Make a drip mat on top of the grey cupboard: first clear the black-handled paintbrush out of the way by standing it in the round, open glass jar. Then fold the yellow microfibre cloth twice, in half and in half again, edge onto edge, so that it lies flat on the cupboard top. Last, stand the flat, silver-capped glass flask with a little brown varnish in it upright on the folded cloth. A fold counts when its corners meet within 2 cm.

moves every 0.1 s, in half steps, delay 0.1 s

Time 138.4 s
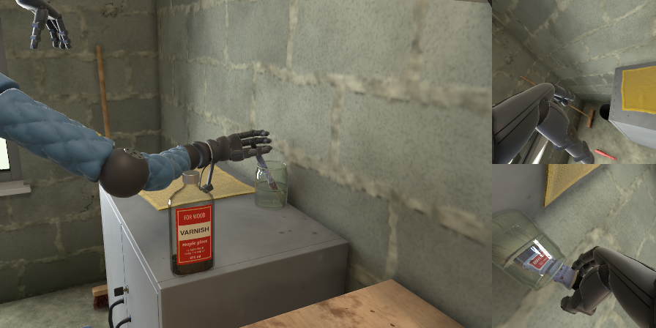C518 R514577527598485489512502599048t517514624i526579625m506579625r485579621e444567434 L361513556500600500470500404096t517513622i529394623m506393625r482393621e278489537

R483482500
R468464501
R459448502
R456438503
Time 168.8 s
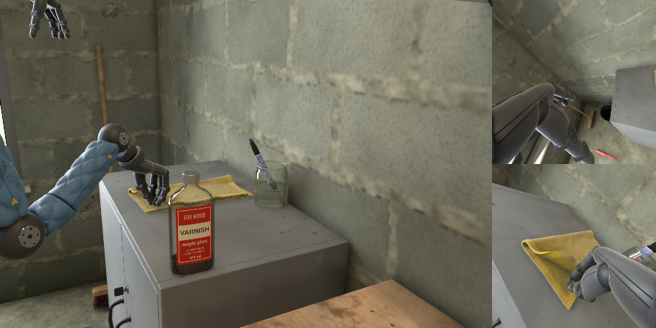C518 R438611514503600502564497577000t515545622i524550625m506550625r487547621e394598430 L361506556500600500470500404096t517513622i529394623m506393625r482393621e277477534

R538472518500522500500
R551488523499528502500t505519491i499487493m500494496r500504500
R559496524499530502500
R558496523499530502500t505522490i499485493
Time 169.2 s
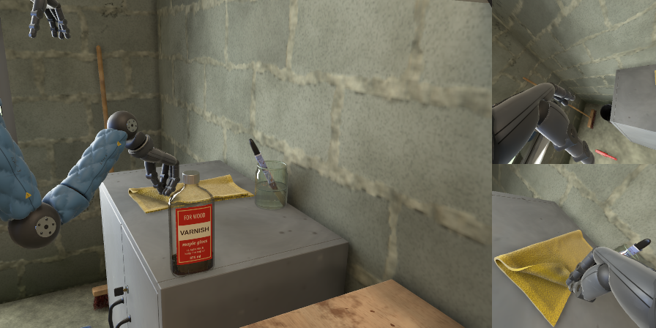C518 R446606517502600501575498566000t515545622i524550625m506550625r487548621e398596440 L361506556500600500470500405096t517513622i529394623m506393625r482393621e277477534

R548494520497528501500t504518492i499487494m500494496
R539494516498522499500t503510496i499492497m500496498
R526496511500514500500t501501499i500496498m500499499
R515496505500510500500t501496501i500499500m500501500
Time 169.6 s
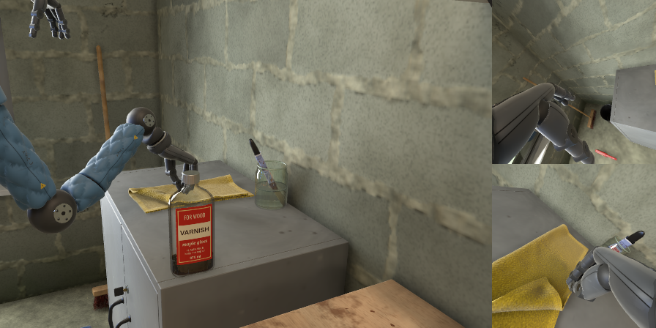C518 R456605522500600500586500551000t515546621i524551625m506551625r487551621e401593450 L361506556500600500470500405096t517513622i529394623m506393625r482393621e277477534

R506496502t500497500
hold
hold
Ri500499499m500499500
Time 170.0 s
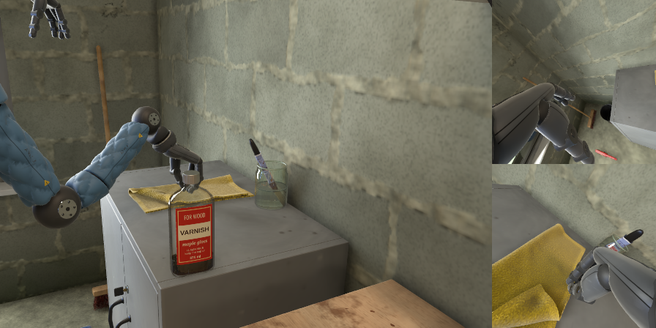C518 R460605523500600500589500546000t515542622i524552625m506552625r487551621e402592452 L361506556500600500470500404096t517513622i529394623m506393625r482393621e277477534

Ri500502501
Rt500493502i501510502m500504501r500501500
Rt497467504i504542502m500527504r499509502
Rt499441496i506563491m500556497r496543501
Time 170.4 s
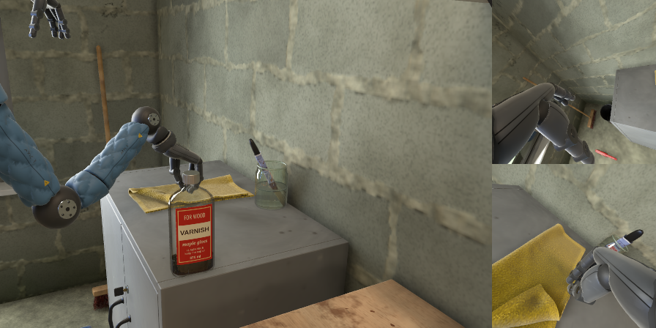C518 R460605523500600500589500546000t515540622i524555626m506552625r487551621e402593452 L361506556500600500470500404096t517513622i529394623m506393625r482393621e277477534

Rt501438487i506561482m500570484r494562493
Rt503454483i504538481m500554479r494562483
Rt502473485m500528484
hold
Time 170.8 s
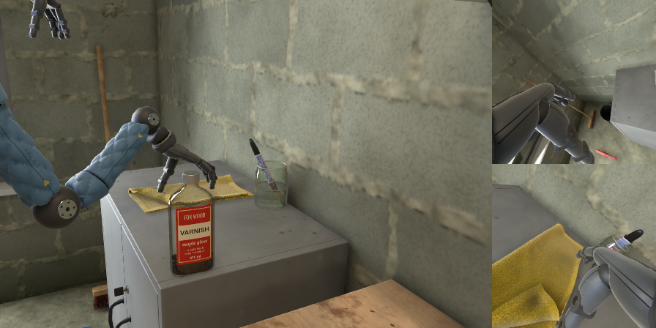C518 R460605523500600500589500546096t515470614i531625612m506627612r481618613e402593452 L361506556500600500470500404096t517513622i529394623m506393625r482393621e277477534

Ri500504496r499508494
Rt501498498i500502497m500500499r499505496
Rt501499498i500501498
Rt501501500i499494505m500495503r500498503
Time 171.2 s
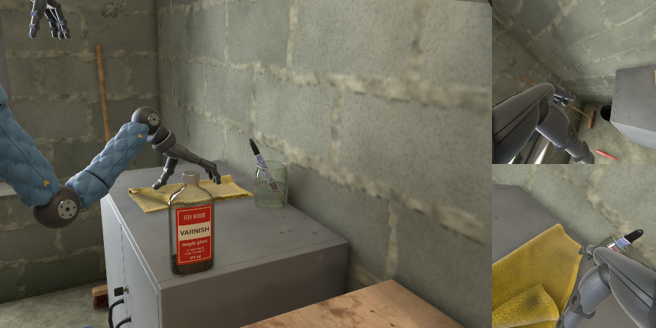C518 R460605523500600500589500546096t517464607i532630607m506631608r480630604e402593452 L361506556500600500470500404096t517513622i529394623m506393625r482393621e277477534

R494502498501500498500t500506505i499493506m500491507r501491508
R492508497t500510509m500494505r501490508
R491512497503500497500t500504504i499494505m500495504r501494505
R489512496t500503503m500496503r500497502
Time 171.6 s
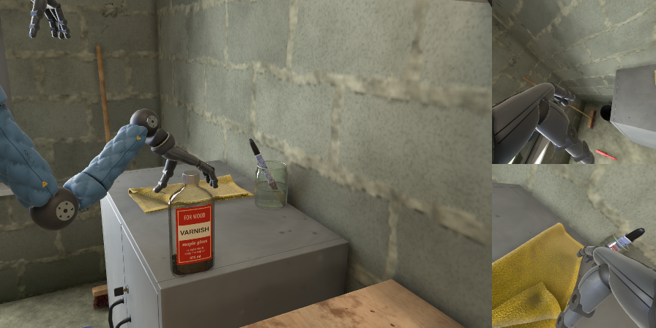C518 R459607523501600500589499546096t517471613i531623612m506624613r480622612e401593451 L361506556500600500470500405096t517513622i529394623m506393625r482393621e277477534

R489514496501500496500t500502502i500498501m500499501
R490512498501500496500t499508505i500495502m500498501
R492508499t500502501i500499500m500499501
R492504497503500499500t500501500i500497502m500498501
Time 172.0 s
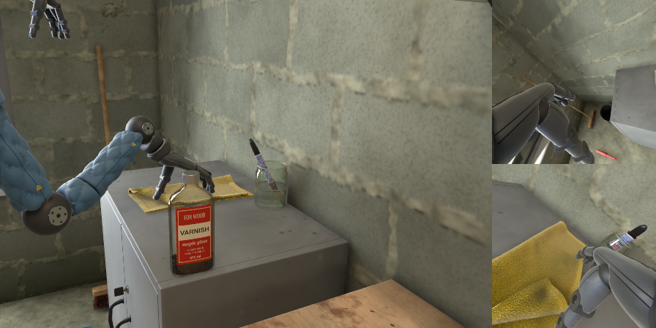C518 R457610523503600502589496546096t517475617i530618616m506621615r481620613e399595448 L361506556500600500470500404096t517513622i529394623m506393625r482393621e277477534

Rt500505502i500495502m500497501
R496498499t500498499i500501499m500501500
Ri500503499m500500501
Rm500501500
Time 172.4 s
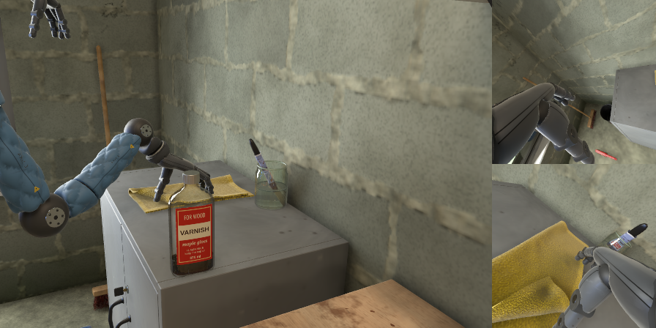C518 R457611523504600503589496546096t517478618i530615617m506619616r481620613e398595447 L361506556500600500470500404096t517513622i529394623m506393625r482393621e277477534

R499498497
R499506497
R497514497498500499500
R497516497
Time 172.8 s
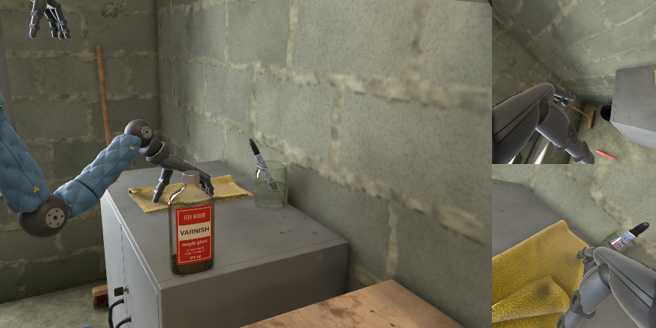C518 R457613522504600502589496546096t517474616i531619616m506620617r481620613e397595447 L361506556500600500470500405096t517513622i529394623m506393625r482393621e277477534

R497514497e509500493
R499506497499502502500e511498493
R499500497
R498496499500500500500
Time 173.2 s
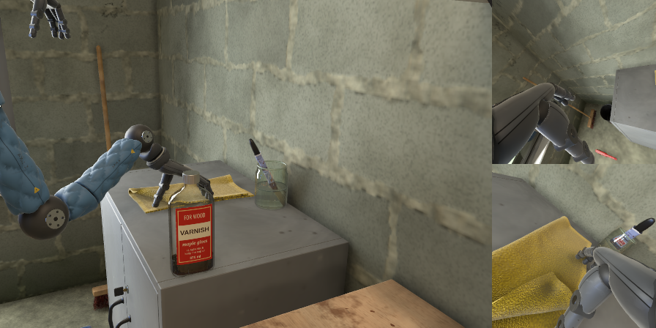C518 R457615522503600501589497545096t517474616i531619616m506620616r481620613e398596446 L361506556500600500470500404096t517513622i529394623m506393625r482393621e277477534

hold
Rt500497498i500503497m500503498r500503498
R500500500t500492492i501508493m500508493r499508494
R502502501t500490491i501510491m500510492r499507494
R504502501m500508493r499507493
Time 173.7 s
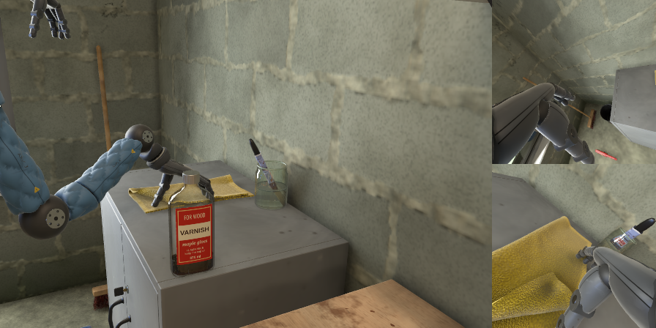C518 R457616522503600501589497546096t517470613i531622613m506623614r480623611e398595446 L361506556500600500470500405096t517513622i529394623m506393625r482393621e277477534

R504502501
R504500501
R504500501
R501500503r500501500
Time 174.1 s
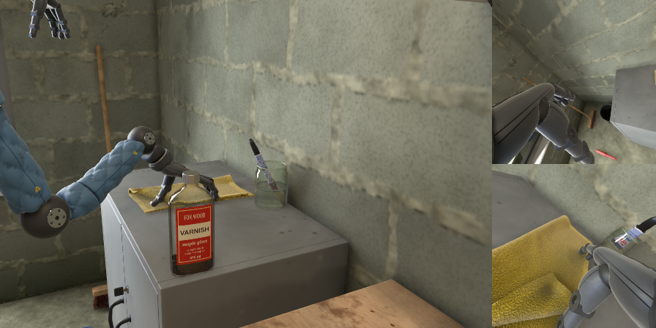C518 R458617523503600501589497546096t517463607i532629606m506631607r480630604e399595446 L361506556500600500470500404096t517513622i529394623m506393625r482393621e277477534

R501500503
R500500500
hold
hold
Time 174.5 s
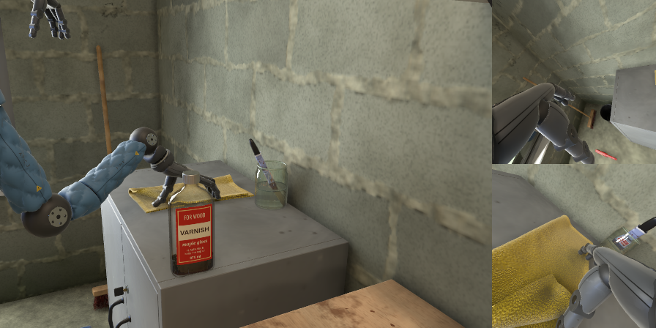C518 R459618524503600501589497546096t517463607i532630606m506631607r479631604e399595447 L361506556500600500470500405096t517513622i529394623m506393625r482393621e277477534

hold
R496488499501500496500t500505503i499495505m500494505r501494505
R497480497504500495500t500508507i499489509m500489509r501489509
R491480495504500495500t500509508i500498501m500499500r501494505
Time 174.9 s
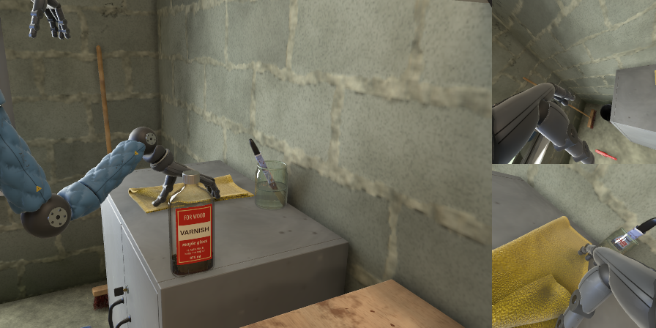C518 R459616524505600502589495546096t517465608i531627609m506628610r480628607e399595446 L361506556500600500470500404096t517513622i529394623m506393625r482393621e277477534

R488484493t500513508i500493504m500496502r501494504
R486488493t499523511i499487506m500493503r500495503
R489488494t499525510i499485508m500490505
R493492495t500493497i500502500m500499502r500499501
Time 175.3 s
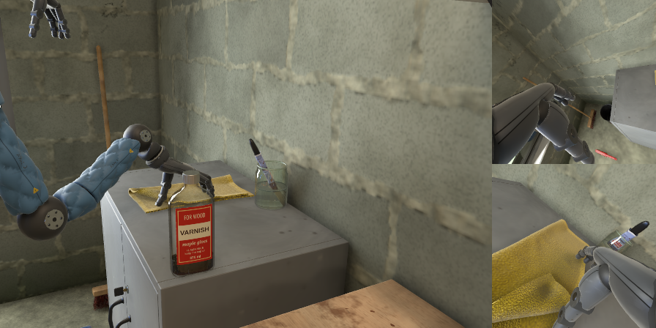C518 R457614522506600503589493545096t516485621i530615616m506620615r481619613e398596445 L361506556500600500470500404096t517513622i529394623m506393625r482393621e277477534

Rt501489495i500502501m500497504r500497503
Rt501481491i501507497m500502500r500502499
Rt500492496m500501500
Rt500496498r500502498
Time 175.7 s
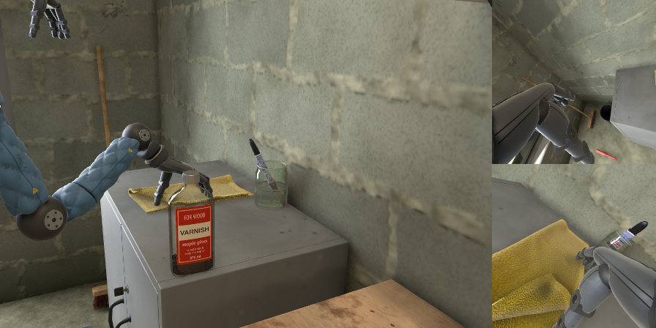C518 R457613522506600503589493545096t517476616i530617616m506618617r481618614e398596445 L361506556500600500470500404096t517513622i529394623m506393625r482393621e277477534

hold
R498504499499500502500
R498514499498500506500
R498512499498500506500
R498504499
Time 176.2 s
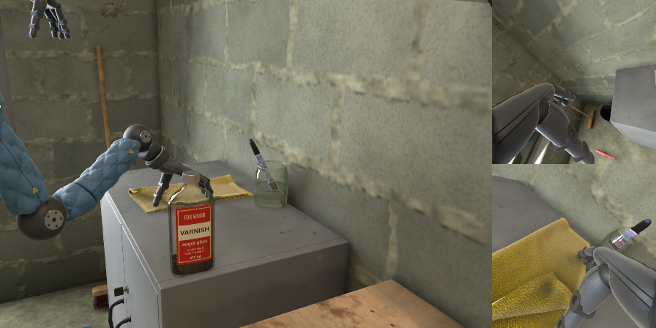C518 R457615522504600502589495546096t517474615i531619615m506620616r481620613e398596445 L361506556500600500470500405096t517513622i529394623m506393625r482393621e277477534

hold
hold
R500502500t500496497i500504497m500505497r500505497
R503504503t501491490i501510492m500511490r499508494
R505506504498500499500t501489488i501510492m500513488r499508494
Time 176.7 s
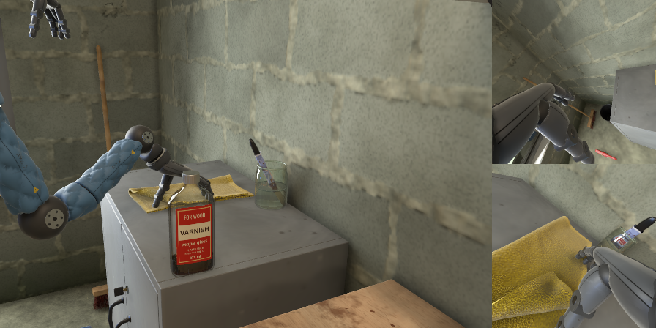C518 R457616522503600502589497546096t517474615i531620614m506621616r481621612e398596446 L361506556500600500470500404096t517513622i529394623m506393625r482393621e277477534

R506506502m500509491r499507494
R504502501500500500500t500494493m500502499
R504500501t500495494
R504500501t500494493
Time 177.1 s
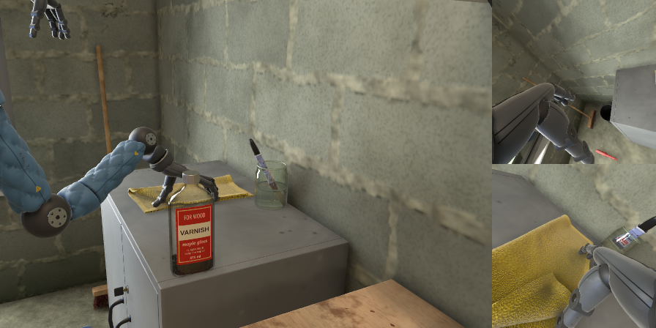C518 R458617523502600501589497546096t518466608i532629607m506633605r480629605e399595447 L361506556500600500470500404096t517513622i529394623m506393625r482393621e277477534

R502500501500500500500m500499501
R500500500
Rt499495494
Rt499495494m500499501
